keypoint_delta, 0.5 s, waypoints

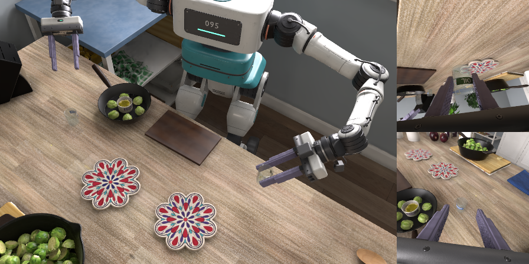R -431 820 952, 12 57 -81, -99 0 -14, 62. L 209 869 556, -82 57 -8, 8 -2 -100, 42. Base. Camera 978, 2 77 63, 100 -3 0

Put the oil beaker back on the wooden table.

R500500500 L531573483505502497499499487
